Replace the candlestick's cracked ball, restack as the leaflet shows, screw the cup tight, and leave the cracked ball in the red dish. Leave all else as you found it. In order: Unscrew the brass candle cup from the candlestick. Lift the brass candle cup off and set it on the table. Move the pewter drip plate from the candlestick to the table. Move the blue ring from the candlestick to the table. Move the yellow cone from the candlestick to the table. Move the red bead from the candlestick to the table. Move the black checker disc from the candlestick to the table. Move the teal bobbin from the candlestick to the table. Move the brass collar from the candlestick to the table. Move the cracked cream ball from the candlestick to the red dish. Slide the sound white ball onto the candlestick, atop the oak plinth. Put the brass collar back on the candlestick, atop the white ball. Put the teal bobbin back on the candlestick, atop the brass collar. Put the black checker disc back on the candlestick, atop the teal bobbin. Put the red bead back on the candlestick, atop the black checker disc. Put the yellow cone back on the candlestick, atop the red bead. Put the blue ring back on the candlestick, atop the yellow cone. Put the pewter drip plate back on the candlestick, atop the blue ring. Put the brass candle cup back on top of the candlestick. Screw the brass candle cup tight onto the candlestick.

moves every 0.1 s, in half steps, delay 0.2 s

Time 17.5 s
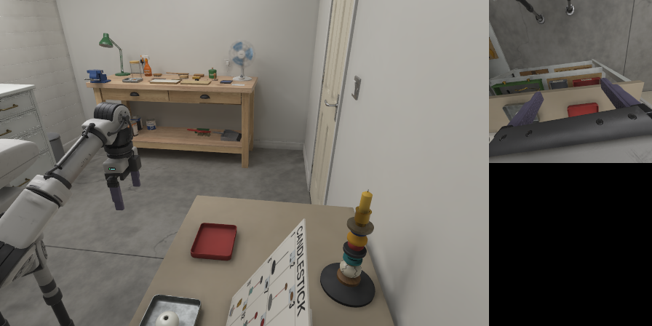C527 R418613421500600500503500600110e388597349

hold
R500498500
R500492500e500492500
R500484500e500482500
R500474500e500474500
R500468500e500466500
R500458500e500460500
R500452500e500454502
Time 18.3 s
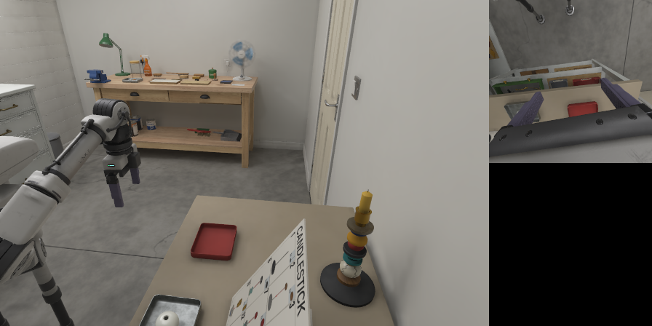C527 R418610421500600500503500600110e388594349

R500446500e500452504
R500448500e500452504
R500452500e500454502
R500458500e500456500
R500458500e500456500
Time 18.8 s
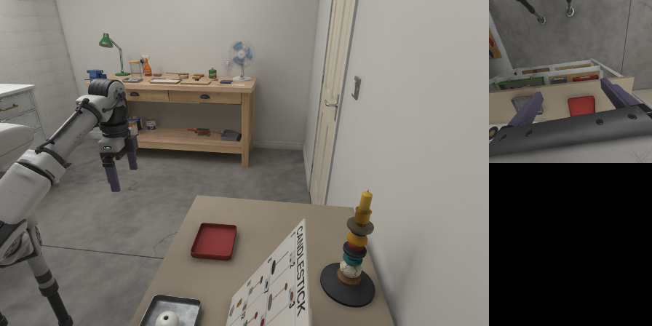C527 R418597421500600500503500600110e388583349

R500456500e500456500
R500454500e500456500
R500456500e500456500
R500456500e500456500
R500458500e500456500
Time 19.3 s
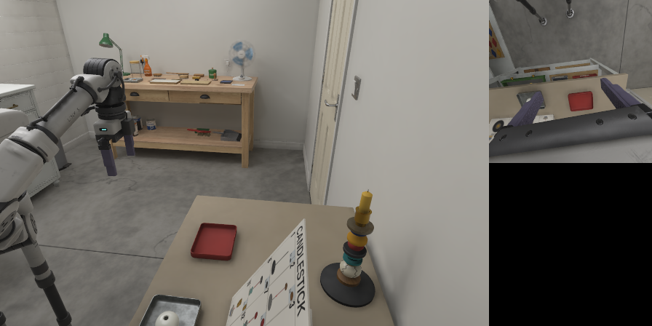C527 R418586421500600500503500600110e388572349

R500458500e500458498
R500460500e500458498
R500456500e500456500
R500456500e500456500
R500456500e500456500
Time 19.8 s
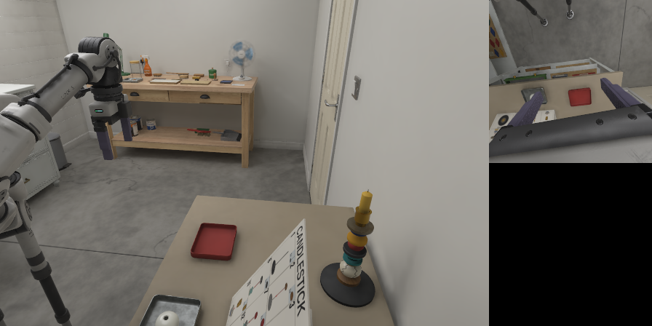C527 R418575421500600500503500600110e388561349

R500456500e500456500
R500456500e500456500
R500456500e500456500
R500456500e500456500
R500458500e500456500
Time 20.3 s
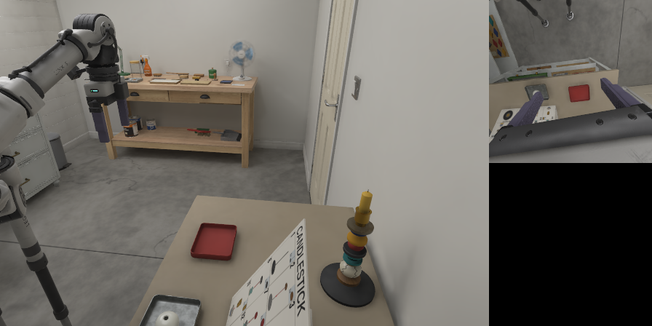C527 R418564421500600500503500600110e388549349

R500458500e500456500
R500456500e500456500
R500456500e500456500
R500456500e500456500
R500456500e500456500
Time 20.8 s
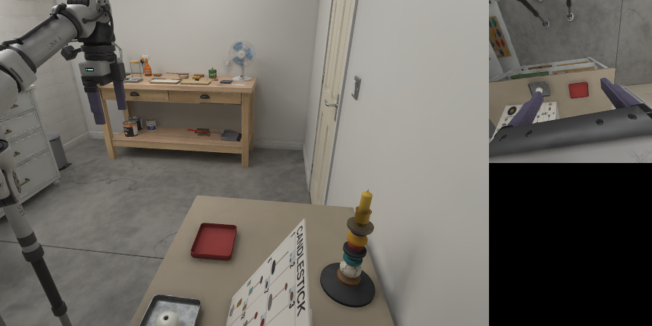C527 R418553421500600500503500600110e388538349

R500456500e500456500
R500456500e500456500
R500458500e500458498
R500464500e500460498
R500472500e502464496
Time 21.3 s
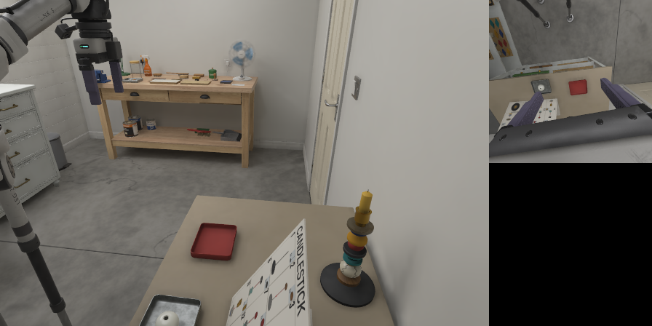C527 R418541421500600500503500600110e388527349

R500480500e502474496
R500488500
hold
hold
B502501500
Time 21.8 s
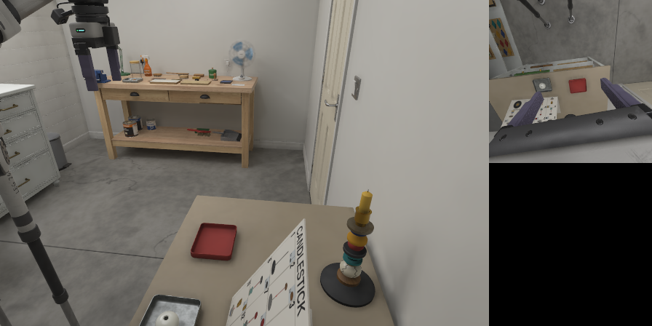C527 R418535421500600500503500600110e388519348

B508505498
B517512496
B527519493
B537524491
R502500502 B545529489
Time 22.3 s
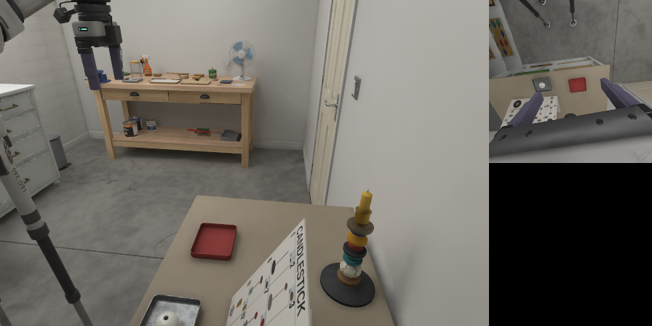C527 R421534422500600500503500600110e391520350

B551533488
B555537487
B558539486
B559539485
B559538486
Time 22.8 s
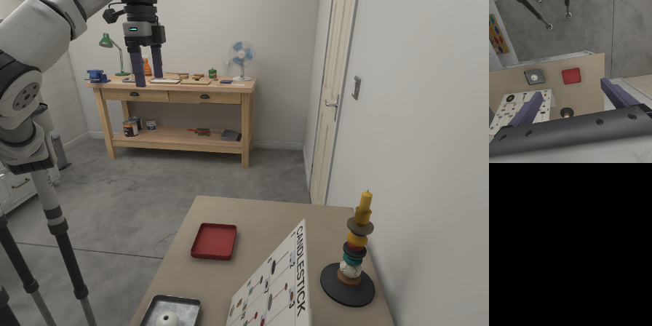C527 R445535431500600500507500600110e412520360

B556537486
B552534488
B545530489
B538525491
B529520492
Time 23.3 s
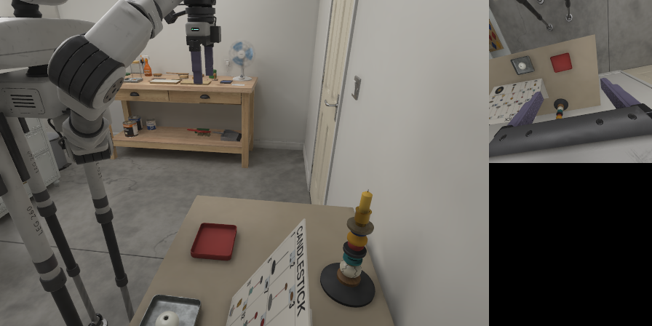C527 R476535442499600500512500599110e439519372

B520514495
B510507498
hold
hold
hold
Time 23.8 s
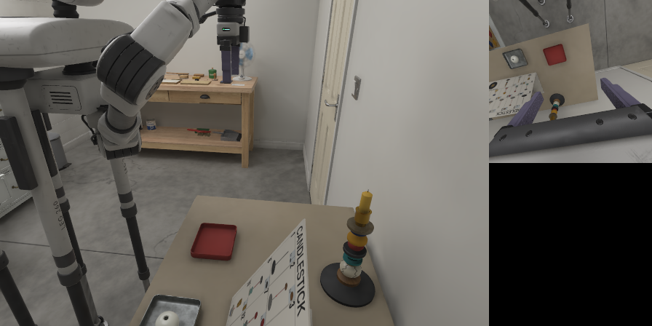C527 R491535446499600500514500599110e452519377

hold
hold
hold
hold
E497504
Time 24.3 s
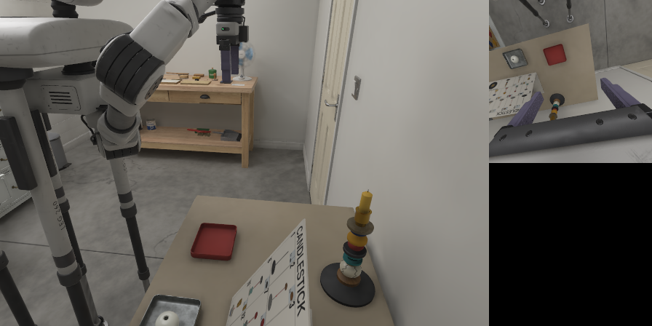C527 R490535446500600500514500599110e452519377

E482523
E460550
E443573
E440576
E456556
hold
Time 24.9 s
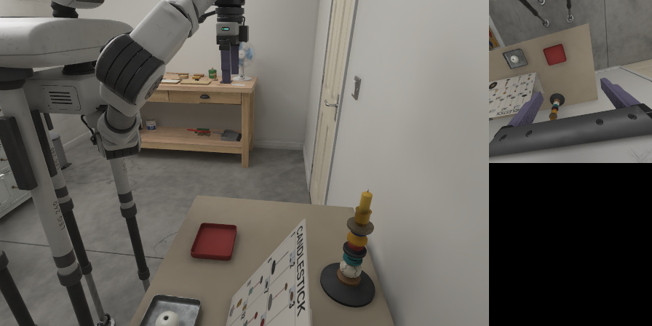C527 R490535446500600500514500599110e452519377

hold
hold
hold
hold
hold
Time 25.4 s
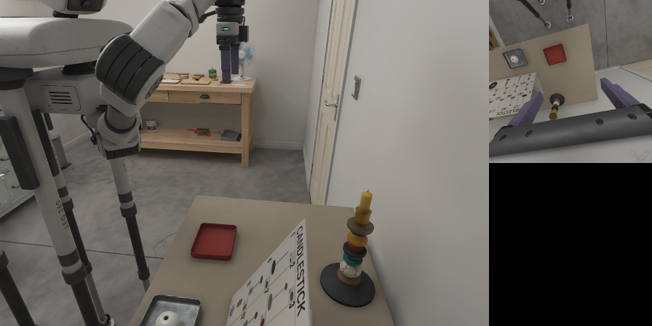C527 R490535446500600500514500599110e452519377

R514508488500508500460
R530518475500518500460
R548528459500528500460
R560532450500532500460
R566536445500536500500
R568538444500538500500e493510488
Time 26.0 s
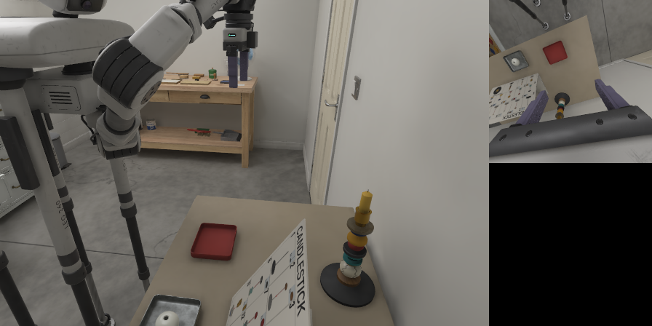C527 R497539440499600500528500596083e452521375

R568538444499540498500
R568536444499540498500
R568536444499538498500
R568538444500538500500
R568538444499538498500e512510501
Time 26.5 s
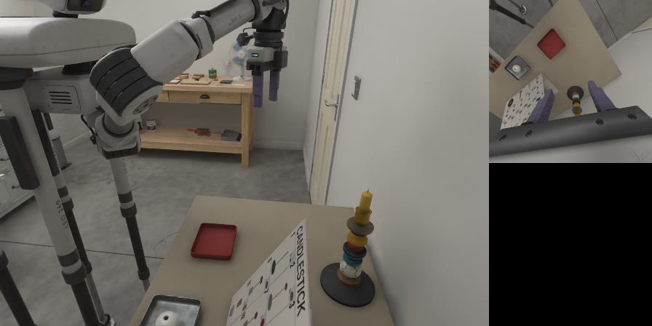C527 R514548426499600500558500581065e451524373

R568538444499538498500e513508502
R568536444499538498500e518510504
R568536444499538498500e523514506
R568538444499538498500e527516508
R569538446499540498500e531518511
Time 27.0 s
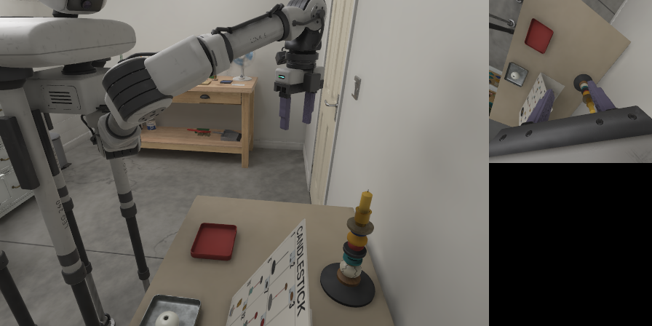C527 R532557412499600500582500558065e455527373

R568536444500540500500e537520514
R568536444500538500500e538522516
R569538446499538498500e542524519
R567538447499538498500e544526524
R565536448499538498500e547526529
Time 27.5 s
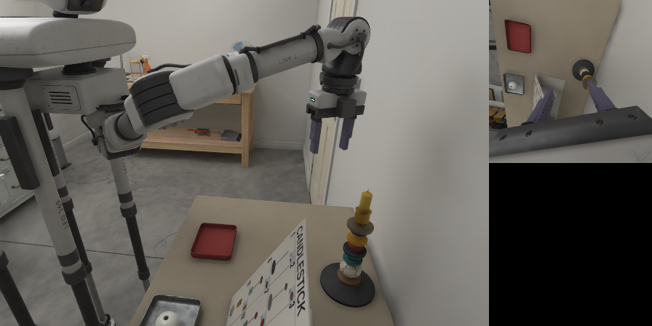C527 R549567397499600501596501527065e464532376

R563534449499536498500
R553530459499530498500
R541524470499522498500
R523512483499512498500
hold
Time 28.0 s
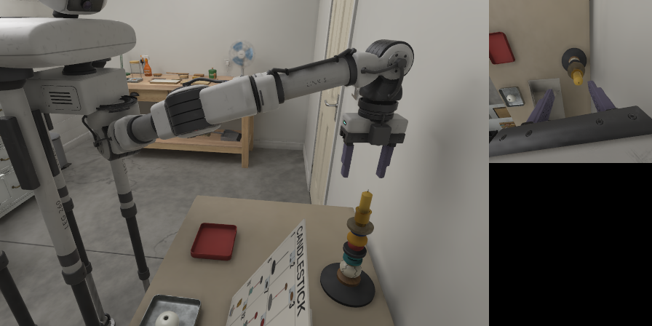C527 R564576385500600501600500497065e476539383

hold
hold
R504518500
R505540502
R508566503
